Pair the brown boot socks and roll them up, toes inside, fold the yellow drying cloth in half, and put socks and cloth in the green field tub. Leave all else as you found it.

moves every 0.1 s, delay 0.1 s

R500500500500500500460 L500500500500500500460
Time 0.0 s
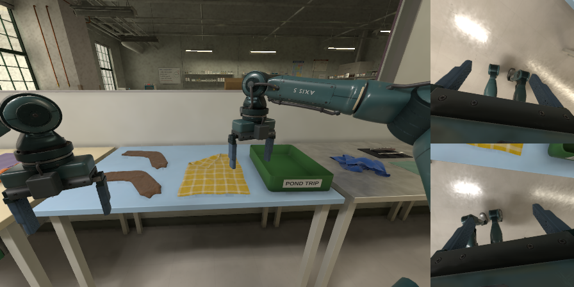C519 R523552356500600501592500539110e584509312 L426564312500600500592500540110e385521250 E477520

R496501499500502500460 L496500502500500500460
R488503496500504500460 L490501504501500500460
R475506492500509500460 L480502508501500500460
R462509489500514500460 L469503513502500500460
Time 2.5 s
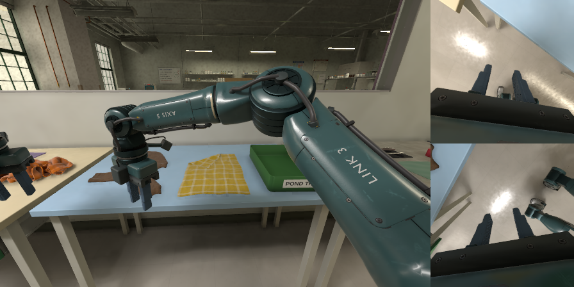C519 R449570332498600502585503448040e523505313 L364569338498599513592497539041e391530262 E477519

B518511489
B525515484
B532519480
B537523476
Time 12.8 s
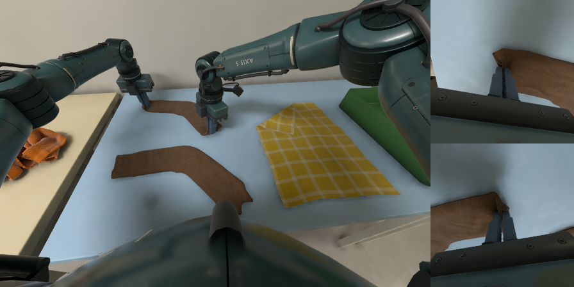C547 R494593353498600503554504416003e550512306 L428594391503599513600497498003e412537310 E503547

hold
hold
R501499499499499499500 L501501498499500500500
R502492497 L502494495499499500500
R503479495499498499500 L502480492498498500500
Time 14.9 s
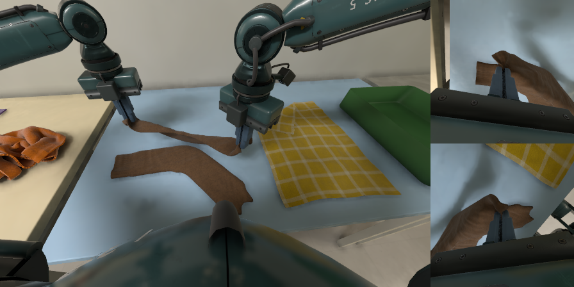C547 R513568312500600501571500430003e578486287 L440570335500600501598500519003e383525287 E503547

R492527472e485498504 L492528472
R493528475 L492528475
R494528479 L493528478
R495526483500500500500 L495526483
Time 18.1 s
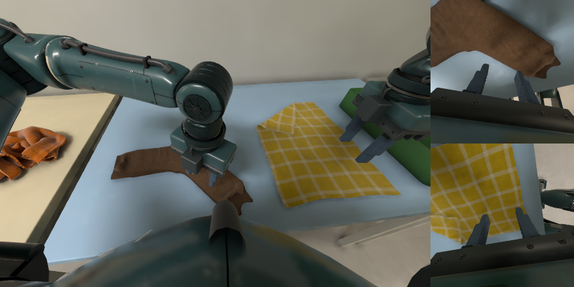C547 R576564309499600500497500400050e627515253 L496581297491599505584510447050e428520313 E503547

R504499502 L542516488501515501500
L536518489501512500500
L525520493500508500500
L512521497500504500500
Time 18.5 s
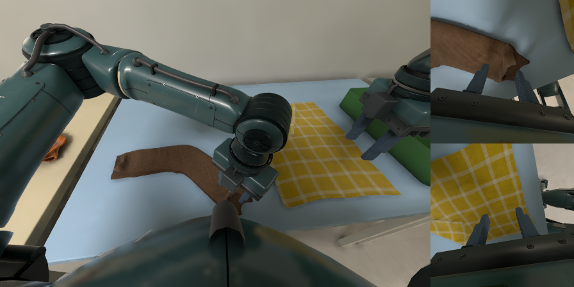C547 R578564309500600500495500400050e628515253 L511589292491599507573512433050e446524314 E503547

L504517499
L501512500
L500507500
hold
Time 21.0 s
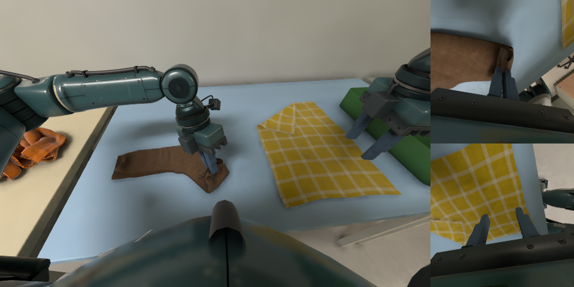C547 R578563309500600500495500400050e628515253 L496586308530591472568459439004e405541306 E503547

L493508506496499495500
L497504503
hold
hold
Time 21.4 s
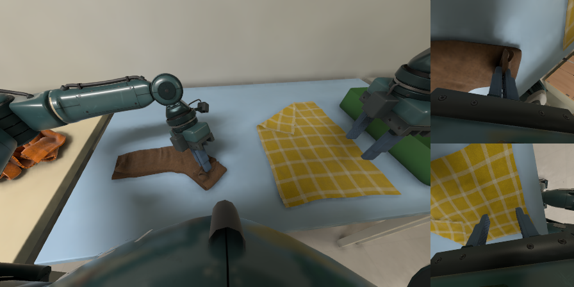C547 R578563309500600500495500400050e628515253 L494589310536588468566452442004e402544304 E503547

hold
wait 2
L499499500500500500540
L499498501501500501540
L498496502502500502537
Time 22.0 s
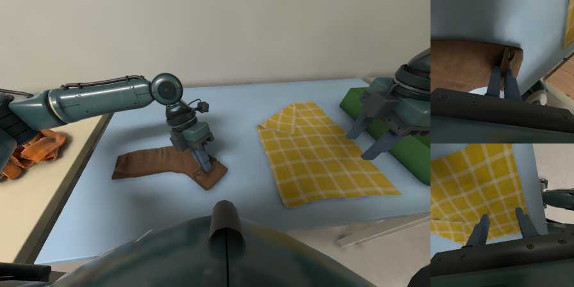C547 R578563309500600500495500400050e628515253 L493589310535588469567453442018e402543304 E503547

L497494503503500504500
L496491504507500508500
L497488503511500512500
L502487498514501516500
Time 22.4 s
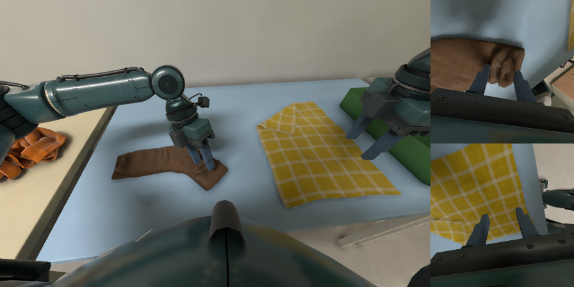C547 R578563309500600500495500400050e628515253 L492585312525594478571466438046e405538306 E503547

L507489493516501519500
L512494488517500520500e545467515
L515499485517500519500e550469513
L513506486514501515500
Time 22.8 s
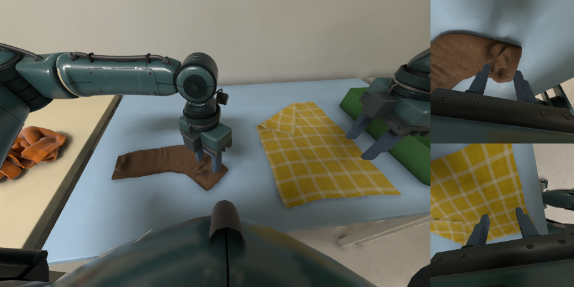C547 R578563309500600500495500400050e628515253 L496583307498600501575502434046e422525312 E503547

L509513490509501510500
L505520495504500505500
L502524498
L500520500
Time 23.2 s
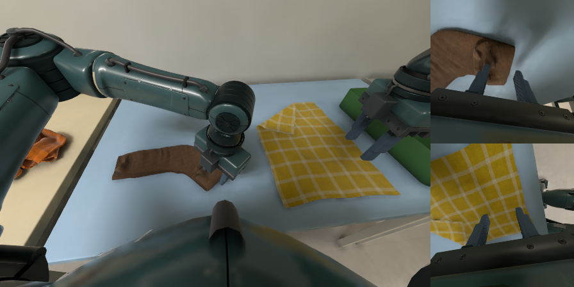C547 R578564309500600500495500400050e628515253 L499590304488599509574515434046e432526314 E503547

L500513500
L500507500
hold
hold
hold
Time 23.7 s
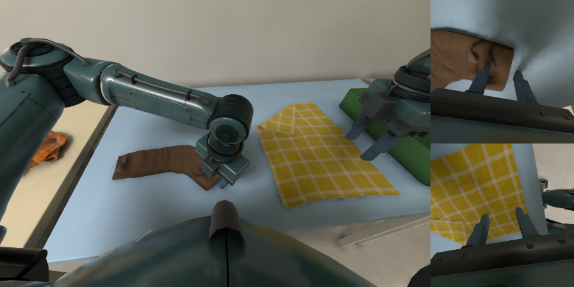C547 R578564309500600500495500400050e628515253 L499593305489599510574515434046e432527314 E503547

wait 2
L498504501500500500460
L496504503500500500460
L494504505500500501460
L495503504499501500465
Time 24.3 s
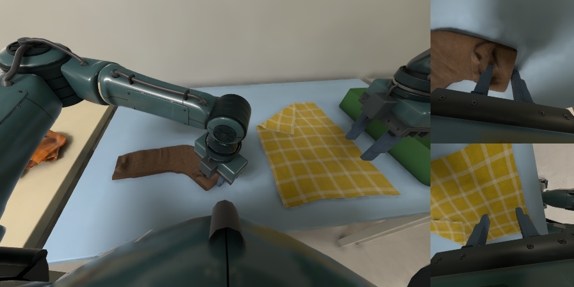C547 R578564309500600500495500400050e628515253 L498593306488599511574516434031e431527314 E503547

L496503503
L496504502
L497504502
L498504501498500499500
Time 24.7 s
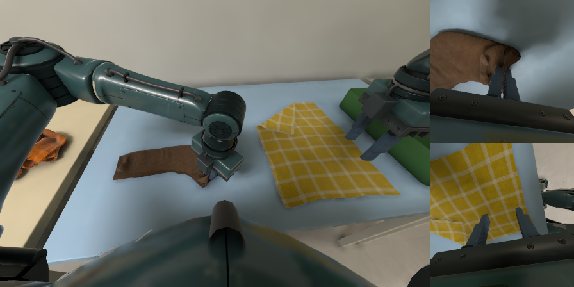C547 R578564309500600500495500400050e628515253 L496592307489599511573516434006e429527314 E503547

L498500501497499498500
L497495501495499495500
L495486503491497491500
L492478506488496487500
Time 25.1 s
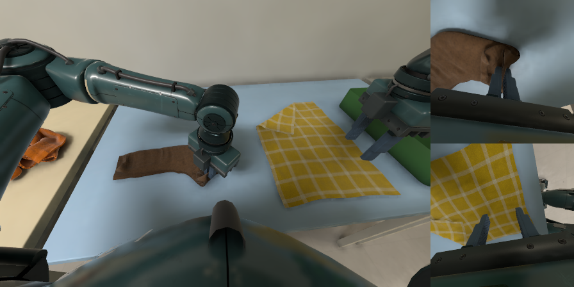C547 R578564309500600500495500400050e628515253 L495590307493600506575509434006e426527313 E503547

L488476511487494484500
L484479515486493482500
L480486518486492482500
L477495519488493483500
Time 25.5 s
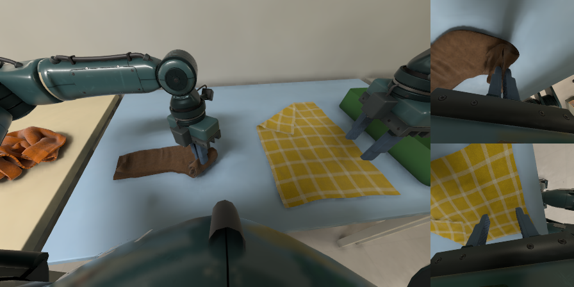C547 R578564309500600500495500400050e628515253 L490581313517598487579479442005e408531308 E503547

L477504520489493484500
L479510519490494485500
L482515516492495487500
L485516513494496489500e486513487
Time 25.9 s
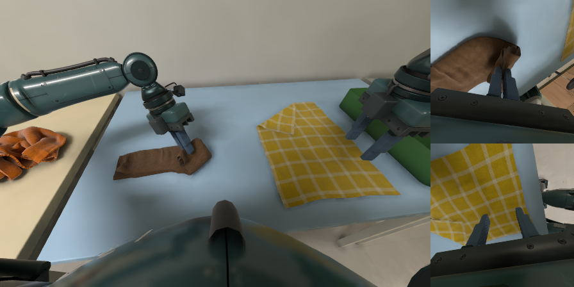C547 R578564309500600500495500400050e628515253 L479584321542587475575451456005e392541297 E503547

L490514509496498492500
L494510506497499496500
L498505502498499498500
L499501501
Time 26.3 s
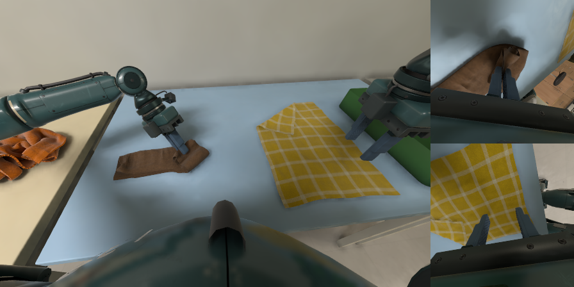C547 R578564309500600500495500400050e628515253 L476589324549583472572444460005e389544294 E503547

hold
L500500500500500500500
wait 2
L499499500500500500540
L498497501501500501540
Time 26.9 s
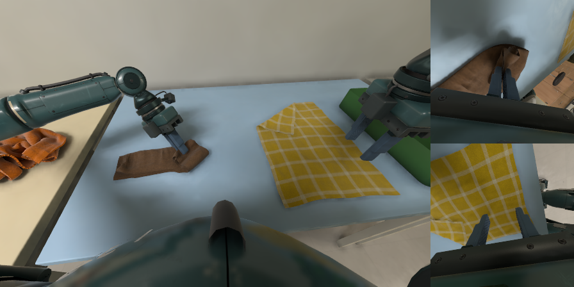C547 R578564309500600500495500400050e628515253 L476589324549583472572444460005e389544294 E503547

L497495502502500503540
L496493503503500506540
L496490503506500512537
L497487501510500517500
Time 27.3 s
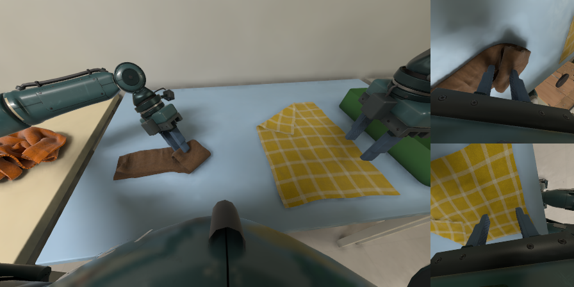C547 R578564309500600500495500400050e628515253 L475586325543587475576450458039e390541296 E503547

L503487497513501522500
L510490492514501524500
L518494485514503524500e539471524
L522499479513504523500
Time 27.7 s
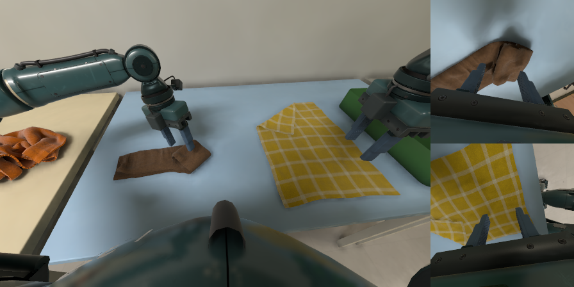C547 R578564309500600500495500400050e628515253 L476582324518598490585480452062e397533301 E503547

L520506480512504519500
L516513485509503514500
L508521491504502508500
L503525496
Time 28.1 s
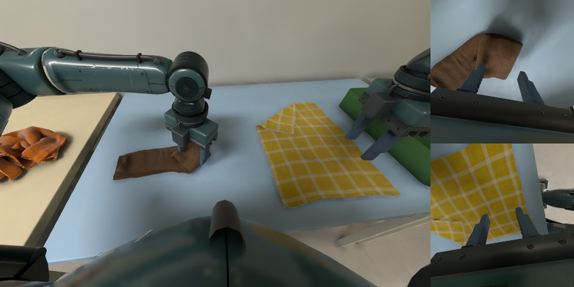C547 R578564309500600500495500400050e628515253 L484584316490599507584512446062e415525310 E503547

L500523499500500500500
L500516500
hold
L500503500
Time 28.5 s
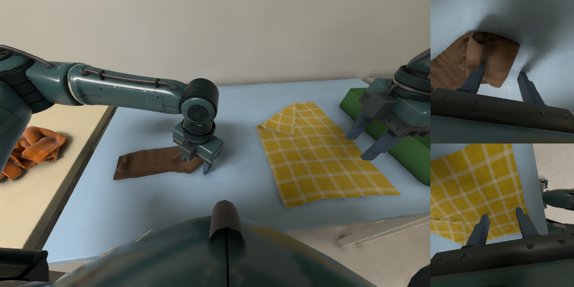C547 R578564309500600500495500400050e628515253 L485592315487599508583515446062e417529311 E503547

hold
hold
L497503502499500500460
L494503504499500500460
L492503506500500500460
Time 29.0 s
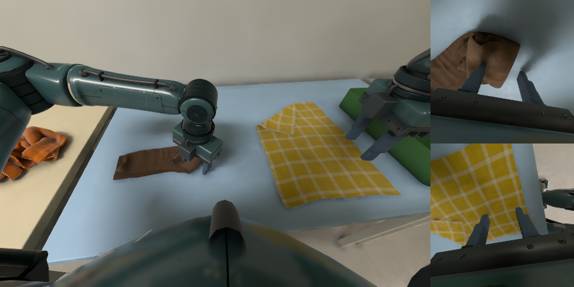C547 R578564309500600500495500400050e628515253 L484592316487599508583515446052e416529311 E503547

L492502505500500500460
L492502505500500500460
L493503505499500500490
L495503503499500499490
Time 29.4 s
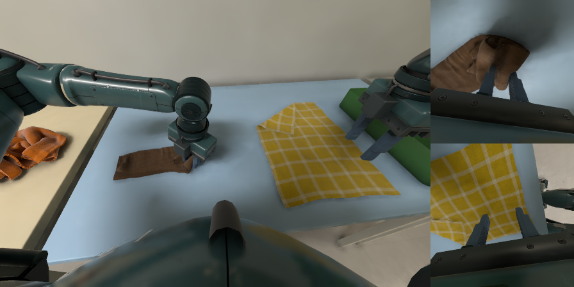C547 R578564309500600500495500400050e628515253 L481592318487599508583516446024e413529310 E503547

L496503502499500499490
L496500501498498497490
L497495500496496495493
L496488499494492491494
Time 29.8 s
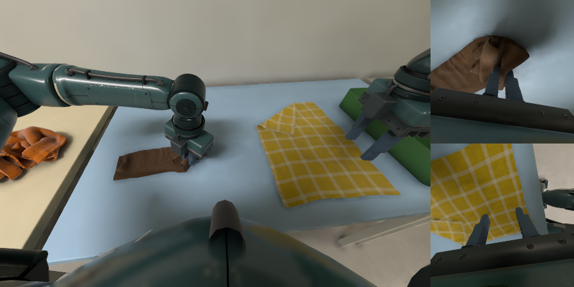C547 R578564309500600500495500400050e628515253 L480591319490599506585512448009e410529308 E503547

L494482500493489487500
L490480500493485485500
L487480500494482484500e464501477
L484484500495481484500e460503472
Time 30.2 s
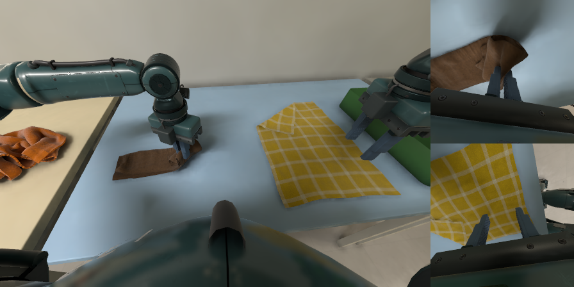C547 R578563309500600500495500400050e628515253 L476583319510599496594489467008e397530301 E503547

L481488500496480484500e461505468
L478495500497480484500
L477499500498480484500
L476505500499481484500
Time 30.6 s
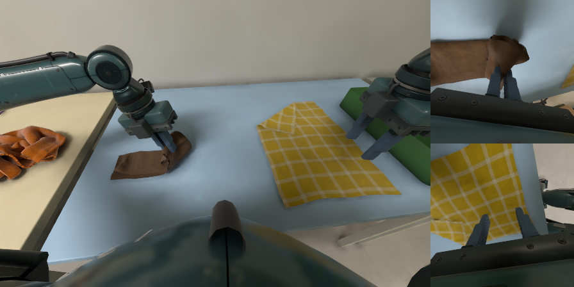C547 R578563309500600500495500400050e628515253 L467580319534594499594466495008e381533286 E503547

L476509500500482485500
L478512500500485486500
L482512500501488488500
L487510500501493492500
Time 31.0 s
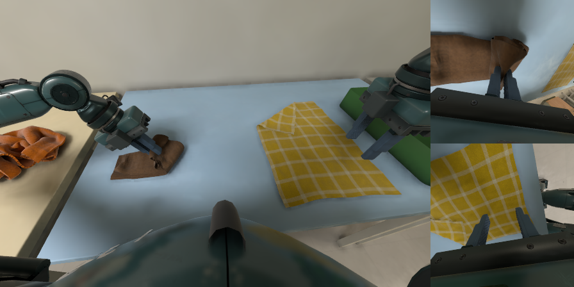C547 R578563309500600500495500400050e628515253 L458584319551585509584448515008e370538267 E503547

L491507500501496495500
L496504501
L499502500500499499500
hold
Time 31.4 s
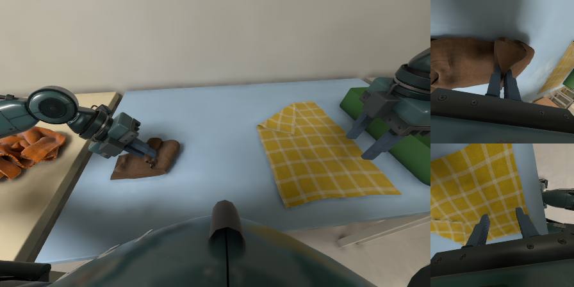C547 R578563309500600500495500400050e628515253 L455586319555583511581444517008e368539263 E503547

L500500500
hold
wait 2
L499499500500500500540
L498498500499500501540
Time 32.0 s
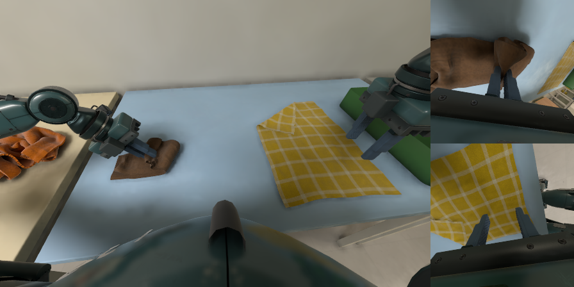C547 R578563309500600500495500400050e628515253 L455586319555583511581444517009e368539263 E503547

L497496500499500504540
L496493499499500507540
L495489499498500512534
L496487499496500518500
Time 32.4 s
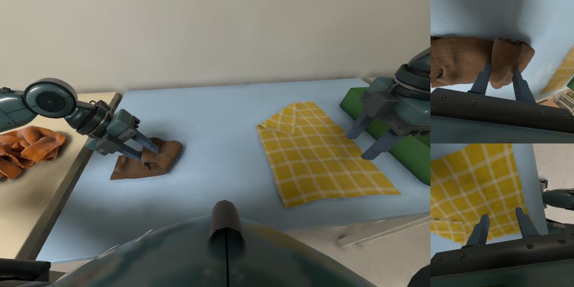C547 R578563309500600500495500400050e628515253 L454583318546588509586453518051e370537266 E503547

L502487501495501523500
L508488502495502525500e530480551
L515492504497506525500e540479555
L520496506498510525500
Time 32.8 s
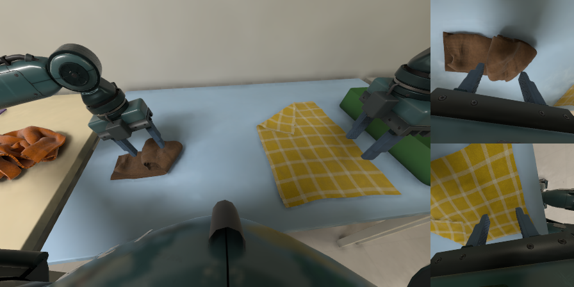C547 R578563309500600500495500400050e628515253 L457578319514599502598486516067e381531286 E503547

L523501506498513523500
L522504506498513520500
L516512504499510514500
L509520502499506508500
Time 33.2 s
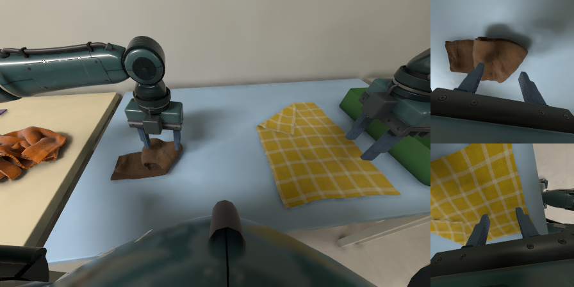C547 R578564309500600500495500400050e628515253 L465580321487599500599513500067e397527300 E503547

L503526501
L501526501
L500522500
L500515500
